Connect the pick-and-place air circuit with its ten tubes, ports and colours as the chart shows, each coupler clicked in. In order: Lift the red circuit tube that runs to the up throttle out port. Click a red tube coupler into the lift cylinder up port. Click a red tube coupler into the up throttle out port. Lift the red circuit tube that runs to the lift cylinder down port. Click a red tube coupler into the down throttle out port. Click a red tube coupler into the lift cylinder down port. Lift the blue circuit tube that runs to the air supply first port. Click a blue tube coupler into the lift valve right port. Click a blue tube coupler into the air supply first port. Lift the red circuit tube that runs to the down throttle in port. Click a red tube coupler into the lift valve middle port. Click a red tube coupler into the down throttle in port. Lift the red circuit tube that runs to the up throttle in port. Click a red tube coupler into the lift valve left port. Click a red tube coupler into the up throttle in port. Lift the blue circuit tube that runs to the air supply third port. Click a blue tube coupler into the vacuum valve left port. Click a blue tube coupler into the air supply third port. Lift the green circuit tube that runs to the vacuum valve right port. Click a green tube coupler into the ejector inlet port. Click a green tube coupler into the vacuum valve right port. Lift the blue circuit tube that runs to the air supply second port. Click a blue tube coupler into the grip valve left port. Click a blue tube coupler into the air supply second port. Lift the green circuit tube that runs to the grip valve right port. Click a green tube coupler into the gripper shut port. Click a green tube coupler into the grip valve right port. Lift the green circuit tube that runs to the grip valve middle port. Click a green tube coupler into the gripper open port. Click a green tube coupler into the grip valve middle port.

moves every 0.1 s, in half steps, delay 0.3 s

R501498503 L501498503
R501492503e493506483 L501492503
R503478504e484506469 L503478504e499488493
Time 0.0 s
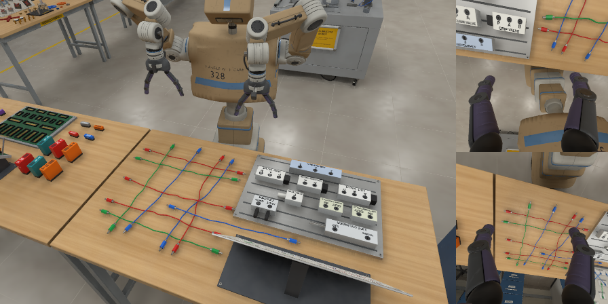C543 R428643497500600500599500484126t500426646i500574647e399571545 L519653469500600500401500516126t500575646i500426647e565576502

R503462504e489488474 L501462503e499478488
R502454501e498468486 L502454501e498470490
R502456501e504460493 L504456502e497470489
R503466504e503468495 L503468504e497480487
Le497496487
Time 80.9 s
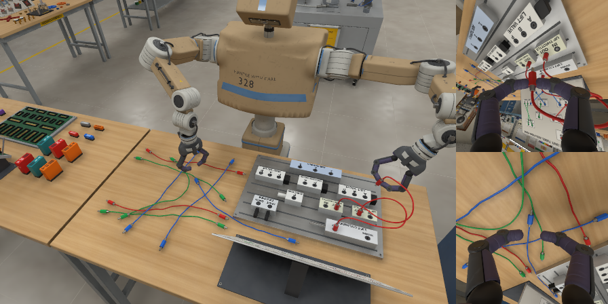C543 R458698441500600500585500553026t500478630i500521630e433600482 L615675392449586500544527414007t500513630i500489630e652608446

L487556417475532492500i500525482
L459552432475532492500
L441540456479526494500
L435528478480520494500
R500496504 L440516490486512497500
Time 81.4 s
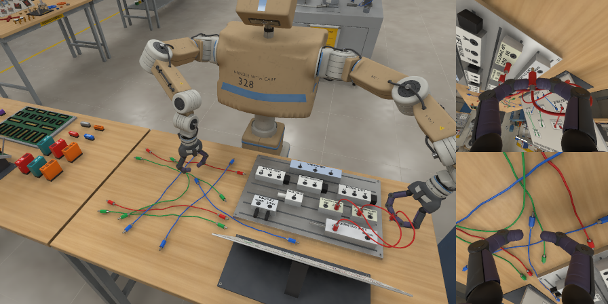C543 R457699441500600500585500553026t500478630i500521630e433600482 L615690370452588499518509402007t500513630i500489630e626616427

L454510497
L472504501
hold
hold
hold
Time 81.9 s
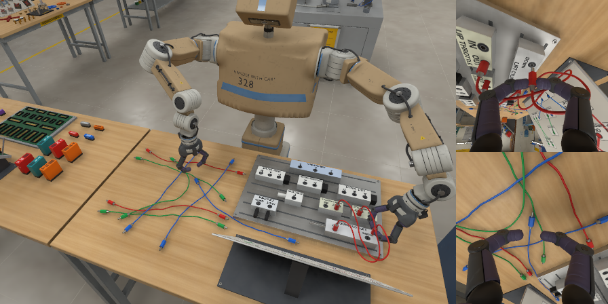C543 R457698441500600500585500553026t500478630i500521630e433599482 L602696366454588496508500400007t500513630i500489630e624617426

hold
hold
hold
L498496508
hold
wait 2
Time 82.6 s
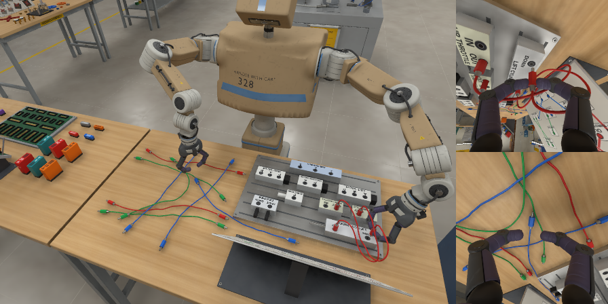C543 R457698441500600500585500553026t500478630i500521630e433599482 L602696366454588496509500400007t500513630i500489630e624617426

R499518502498506499500 L495504506503500499500
R500540500498510499500 L492512507504502497500
R501550498501514498500 L492512507504502497500
R503548499500512500500 L495508504
R501544503498508499500 L495506504
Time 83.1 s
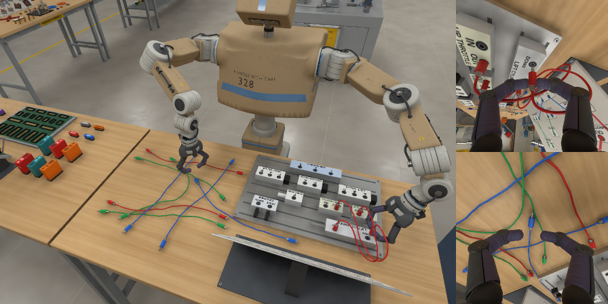C543 R458703441500600500587500550026t500478630i500521630e433603481 L602697367454589497508501400007t500513630i500489630e622618426

R500540504 L497504505
R499532502e501534494 L496504507
R499524502e501530494 L499504506
R498514504e499522497 L499504506
hold
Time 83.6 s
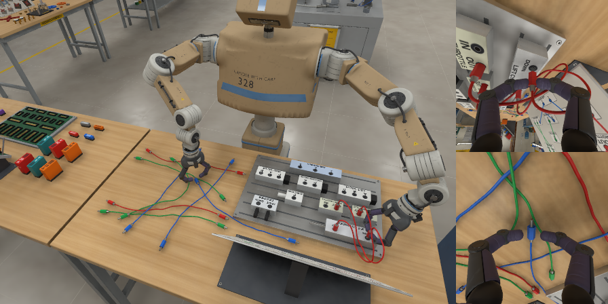C543 R458715441501600500590499544026t500478630i500521630e434612479 L601700366455589498508502400007t500513630i500489630e621620425

hold
Ri500501502
Rt500506500i500497502
L497506505
Ri500496501 L498514504502500501500
